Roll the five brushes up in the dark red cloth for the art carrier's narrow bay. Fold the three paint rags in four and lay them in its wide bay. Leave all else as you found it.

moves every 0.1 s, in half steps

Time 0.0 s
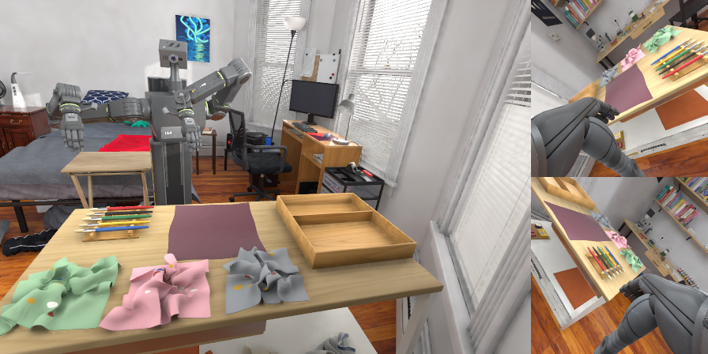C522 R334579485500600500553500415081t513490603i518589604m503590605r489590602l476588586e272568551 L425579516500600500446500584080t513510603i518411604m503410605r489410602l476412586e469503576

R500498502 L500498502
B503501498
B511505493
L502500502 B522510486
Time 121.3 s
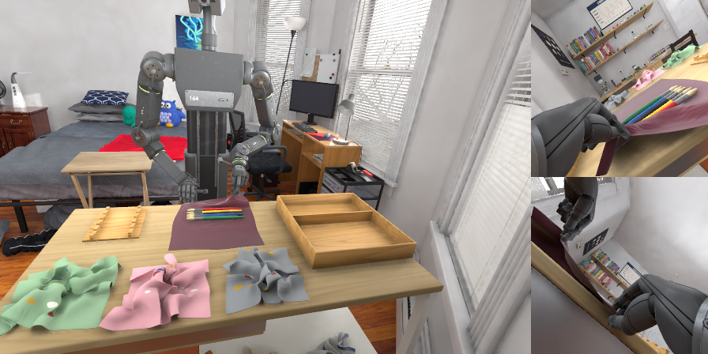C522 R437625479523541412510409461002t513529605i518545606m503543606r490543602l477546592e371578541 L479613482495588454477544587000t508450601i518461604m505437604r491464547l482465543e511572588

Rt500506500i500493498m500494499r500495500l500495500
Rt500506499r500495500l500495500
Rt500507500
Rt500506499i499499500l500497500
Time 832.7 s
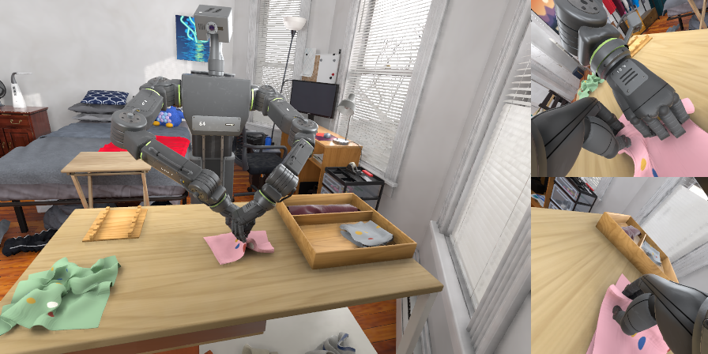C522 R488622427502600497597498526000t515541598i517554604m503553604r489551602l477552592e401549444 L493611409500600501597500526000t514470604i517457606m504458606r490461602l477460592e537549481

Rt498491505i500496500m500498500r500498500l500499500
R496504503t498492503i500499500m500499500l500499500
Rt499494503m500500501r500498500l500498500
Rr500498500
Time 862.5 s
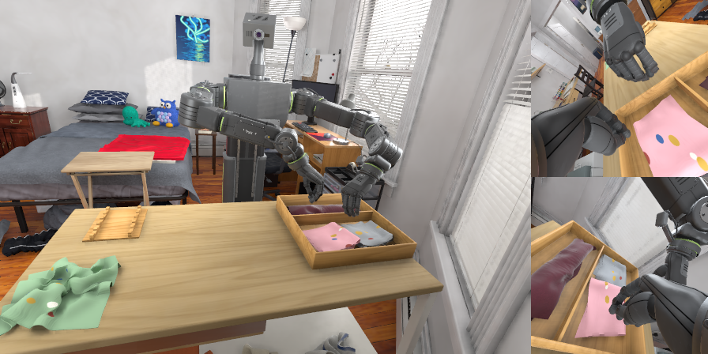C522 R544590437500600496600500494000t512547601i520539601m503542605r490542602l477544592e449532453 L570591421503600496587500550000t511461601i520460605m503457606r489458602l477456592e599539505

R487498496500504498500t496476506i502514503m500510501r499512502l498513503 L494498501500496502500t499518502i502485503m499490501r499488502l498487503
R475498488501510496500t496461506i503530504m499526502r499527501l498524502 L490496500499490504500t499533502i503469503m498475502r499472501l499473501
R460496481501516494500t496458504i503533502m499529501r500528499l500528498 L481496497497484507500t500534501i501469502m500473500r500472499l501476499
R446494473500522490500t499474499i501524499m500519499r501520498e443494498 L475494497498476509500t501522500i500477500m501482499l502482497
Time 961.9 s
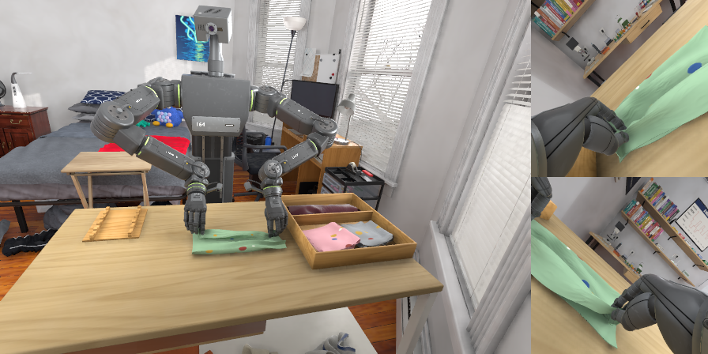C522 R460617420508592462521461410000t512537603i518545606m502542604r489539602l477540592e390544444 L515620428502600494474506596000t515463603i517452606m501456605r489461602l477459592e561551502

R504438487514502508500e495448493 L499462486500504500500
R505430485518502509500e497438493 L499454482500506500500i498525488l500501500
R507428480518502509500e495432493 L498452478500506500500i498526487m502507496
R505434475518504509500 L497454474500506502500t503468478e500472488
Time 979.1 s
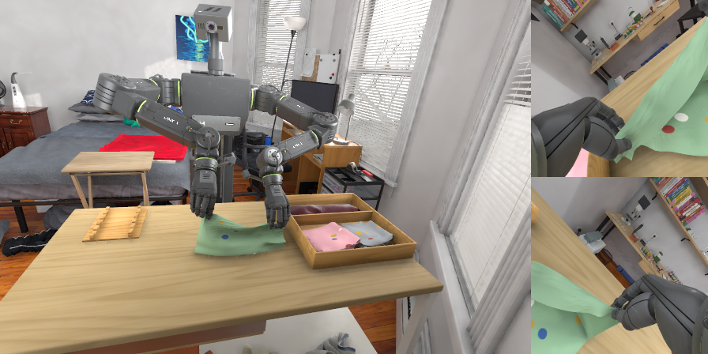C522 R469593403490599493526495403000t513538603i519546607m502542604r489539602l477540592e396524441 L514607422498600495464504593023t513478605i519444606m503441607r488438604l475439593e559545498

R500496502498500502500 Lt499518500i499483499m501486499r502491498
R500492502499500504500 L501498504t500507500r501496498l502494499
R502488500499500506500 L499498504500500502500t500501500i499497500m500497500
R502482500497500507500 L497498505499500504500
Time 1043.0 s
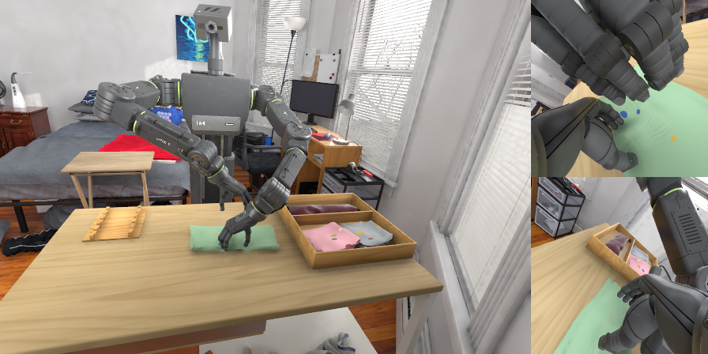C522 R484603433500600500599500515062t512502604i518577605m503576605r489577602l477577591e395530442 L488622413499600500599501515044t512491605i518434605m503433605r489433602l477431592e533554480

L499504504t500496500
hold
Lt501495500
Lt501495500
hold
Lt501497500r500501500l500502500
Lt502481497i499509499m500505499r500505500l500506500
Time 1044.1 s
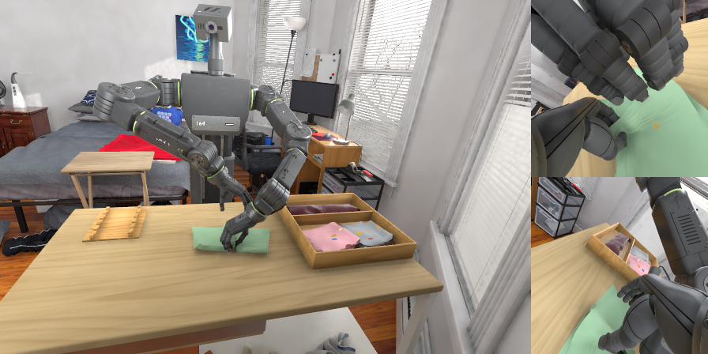C522 R484603433500600500599500515062t512502604i518577605m503576605r489577602l477577591e395530442 L488622413499600500599501514002t514462599i517449603m504446603r489445603l476443592e533554480

L501502504t500506503i500503500m500502501l500507500
Lt500508504i500502501r500505499l500505500
Lt499507503i500500501m500501501r500504500l500504500
Lt499506502r500503500
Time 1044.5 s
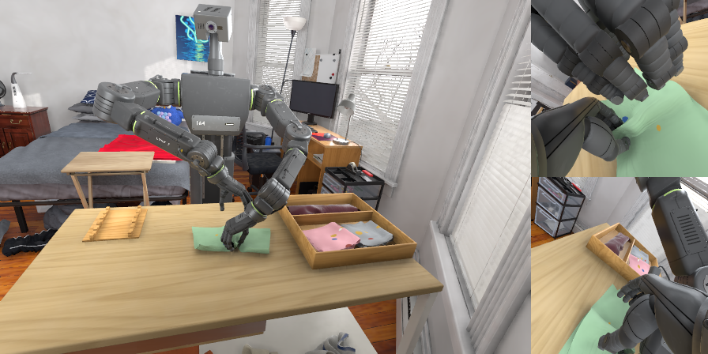C522 R484603433500600500599500515062t512502604i518577605m503576605r489577602l477577591e395530442 L488622413498600500599502515007t513470603i517451604m504448604r489452602l476450592e533554480

L501504504m500501501r500503500l501503500
hold
Lt500504501
hold
Li500499501
Lt500504501
hold
Lr500501500
Lt499502501
Lt500491498i500504499m500503500
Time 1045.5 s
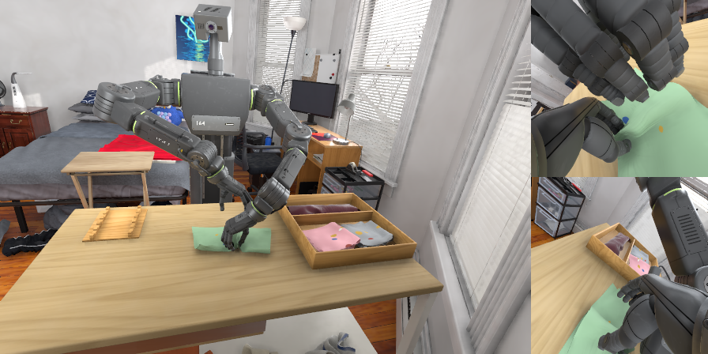C522 R484603433500600500599500515062t512502604i518577605m503576605r489577602l477577591e395530442 L488622413498600500599502515009t513473603i517451605m504449605r489455602l477452592e533554480

Lt502477491i500512496m500507498l500501500
L501502504t505466481i499519491m500511495
Lt505471483m500510496r500502500l500502500
L501502504t504474486i499515493m500509497l500502500
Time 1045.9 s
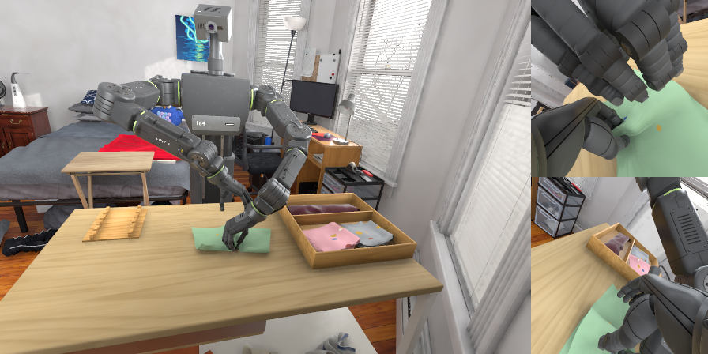C522 R484603433500600500599500515062t512502604i518577605m503576605r489577602l477577591e395530442 L488622413498600500599502515001t514467602i519454604m503452604r489456602l477454592e533554480

Lt502477488i498514494m500508497r500502500l500502500
Lt502481492i499513496m501507498r500502500l500502500
Lt502485494i501511496m501505498r500502500l500502500
Lt500489497i498508498m500504499l500502500
L500504502t500492498i499506498r500502500l500502499
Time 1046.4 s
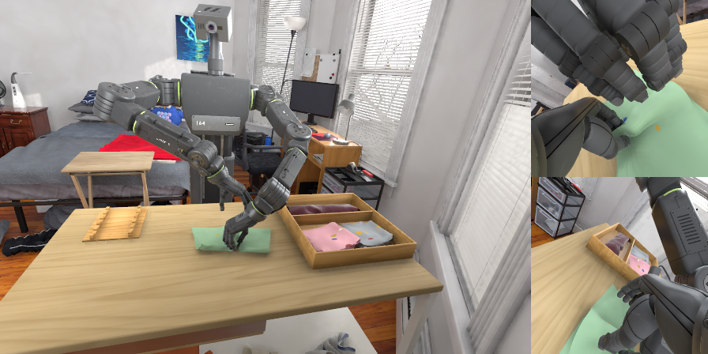C522 R484603433500600500599500515062t512502604i518577605m503576605r489577602l477577591e395530442 L488622413498600500599502515001t513468603i518455605m504454605r489458603l477457592e533554481

Lt500495499i499504499m500503500
Lt500497499r500502500l500501500
Lt500498500i500503500m500502500
L500500502t501491497i500506498m500503499
L500502502t502477490i499513494m500507497l500501500
L502504502t505465479i498520489m501511494r500502499
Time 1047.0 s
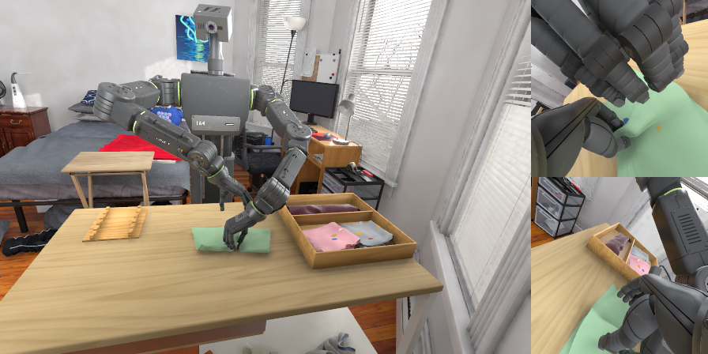C522 R484603433500600500599500515062t512502604i518577605m503576605r489577602l477577591e395530442 L488622413498600500599502514000t513468604i518455605m503455605r489459603l477459592e533554480

Lt505463477i498522488m501512494
hold
Lt505464477
L501502504i498523488l500501500
hold
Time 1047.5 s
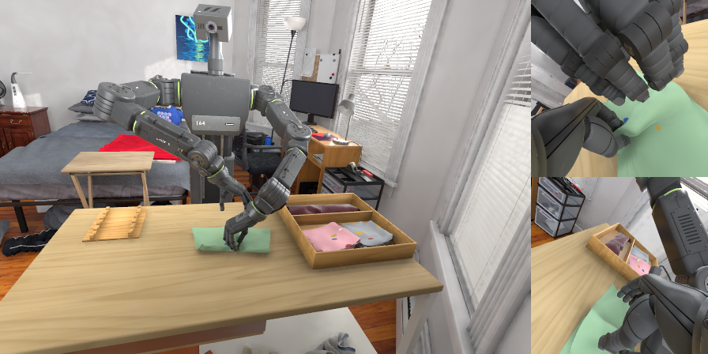C522 R484603433500600500599500515062t512502604i518577605m503576605r489577602l477577591e395530442 L488621413498600500599502515000t513467604i518455605m507455605r489460602l477459592e533554480

hold
Lt505463477m497512494
Lt505463476
Li498524487
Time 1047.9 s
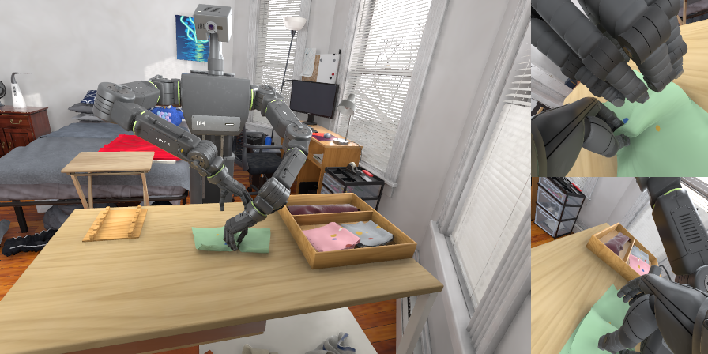C522 R484603433500600500599500515062t512502604i518577605m503576605r489577602l477577591e395530442 L488621413498600500599502514000t513467604i518455606m504455606r489460603l477460592e533554481

Lm500513493
Lt506463476
hold
Li498525487
hold
Lt506462476m502513493
hold
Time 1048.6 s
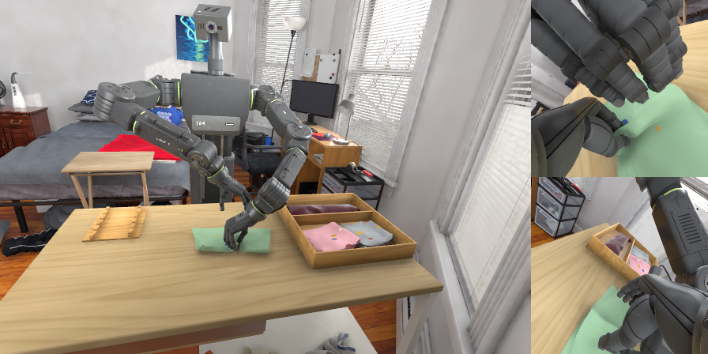C522 R484603433500600500599500515062t512502604i518577605m503576605r489577602l477577591e395530442 L488621413498600500599502514000t513468604i518456606m501456605r489460602l477460592e533554481

R500502502 L500498502m502513493
R500504500 L500492502
R502508500498500500500 L500486502500500498500t506461475
R502512500 L500478502
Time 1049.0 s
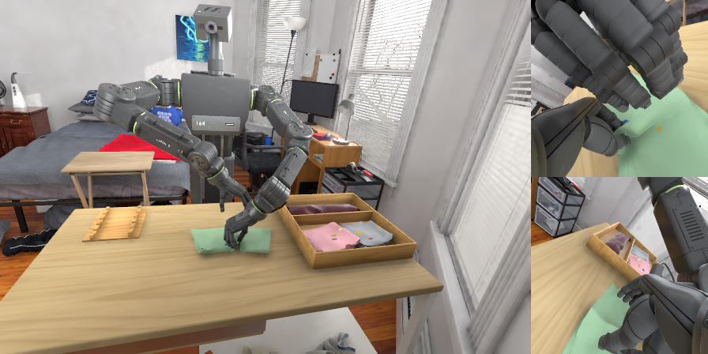C522 R485604433500600500599500515062t512502604i518577605m503576605r489577602l477577591e395531442 L488620413499600500599501515000t514468604i518455606m504456606r489461602l477460592e533554481

R502516500496500499500 L498472502
R502522500 L498470502500500498500
R502526498 L498468502
R502530498496500499500 L498468502
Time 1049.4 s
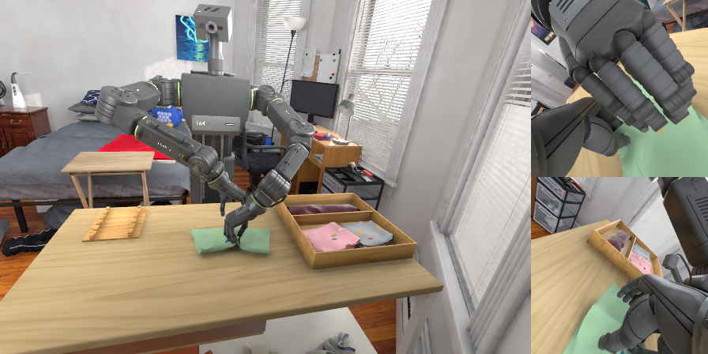C522 R485608432501600498599500515062t512502604i518577605m503576605r489577602l477577591e396532442 L488616413500600500599500515000t514467604i518455606m504456606r489461602l477460592e535551481

R502528498 L500468502
R500522500 L500472502
R500514500498500498500 L500480502
hold
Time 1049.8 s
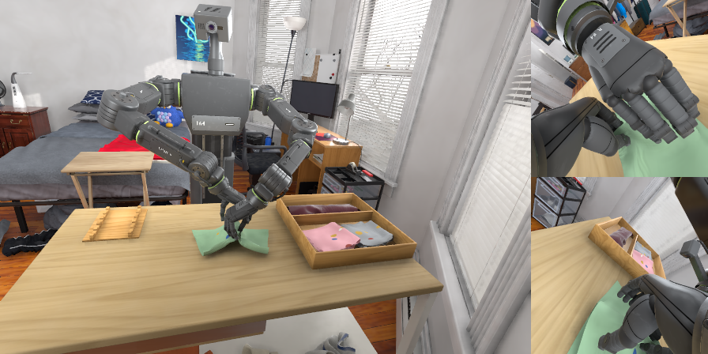C522 R485611432501600497599499515062t512502604i518577605m503576605r489577602l477577591e397535442 L488612413500600500599500515000t514467604i518455606m504456606r489461602l477460592e537549481

L498494502500500498500
L499498504
hold
hold
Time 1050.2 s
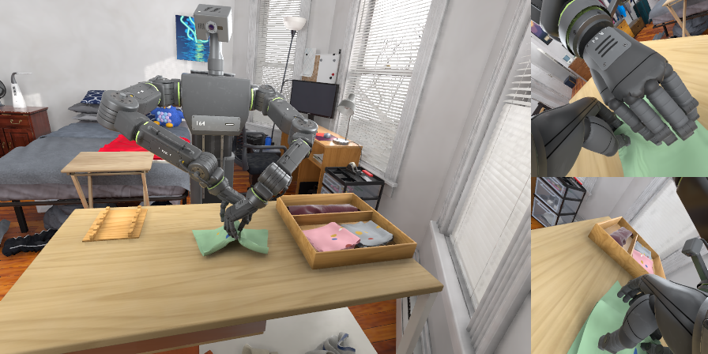C522 R485611432502600496599499515062t512502604i518577605m503576605r489577602l477577591e397535442 L488611413501600500599499515000t514467604i518455606m504456606r489461602l477460592e537549481

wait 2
R494504501500498500500
R489508498500494500500
R487516496500492500500
R487522496500490500500
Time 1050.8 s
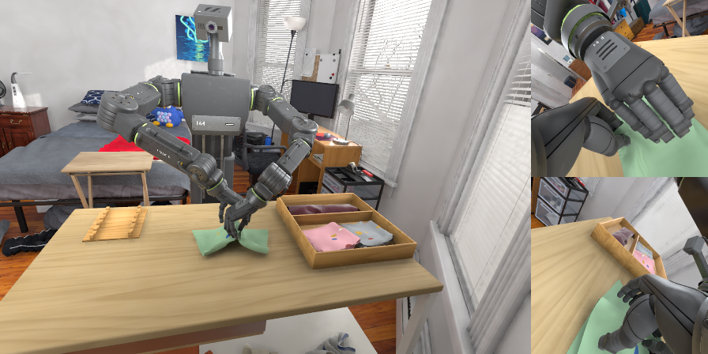C522 R484613431502600496598499517062t512502604i518577605m503576605r489577602l477577591e396537442 L488611413501600500599499515000t514467604i518455606m504456606r489461602l477460592e537549481

R491528498500492500500
R494532499500494500500
R498532500
R498530502
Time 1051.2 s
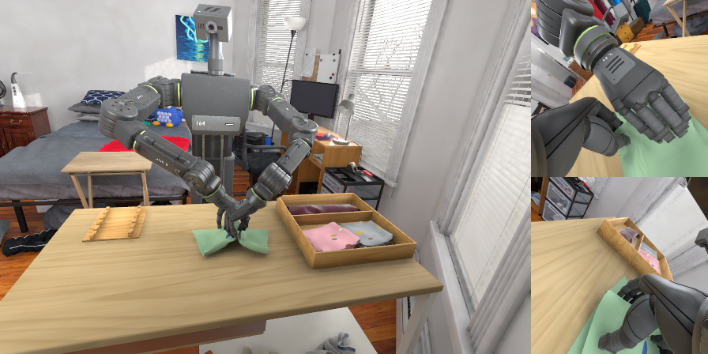C522 R483618430502600497598499521062t512502604i518577605m503576605r489577602l477577591e396542443 L488612413501600500599499515000t514467604i518455606m504456606r489461602l477460592e537549481

Re507514503
R498510502
hold
hold
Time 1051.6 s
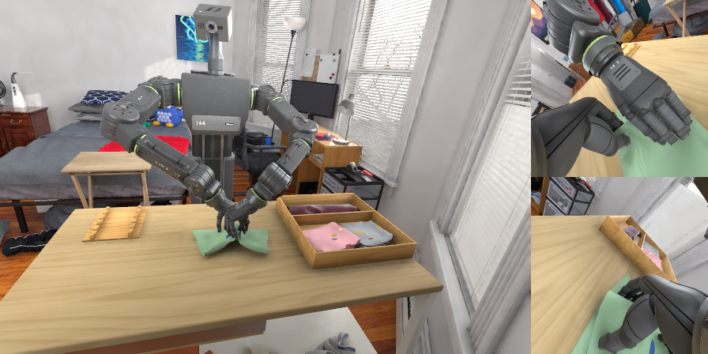C522 R483620430502600497598499521062t512502604i518577605m503576605r489577602l477577591e396544443 L488611413501600500599499515000t514467604i518455606m504456606r489461602l477460592e537549481

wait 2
R500500502
R500502502
R500506502
R498506502
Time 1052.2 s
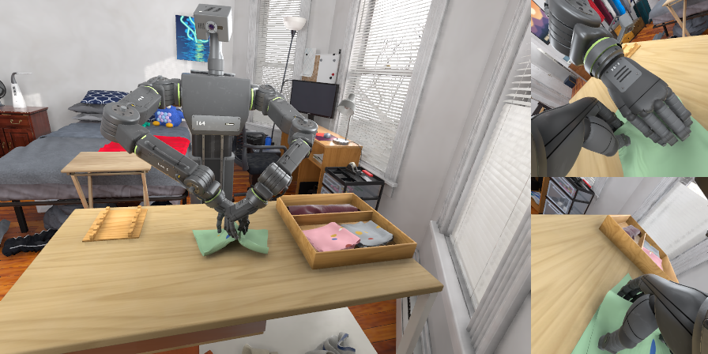C522 R483621430502600497598499521062t512502604i518577605m503576605r489577602l477577591e396544443 L488612413501600500599499515000t514467604i518455606m504456606r489461602l477460592e537549481

R498506502
R498506502
hold
hold
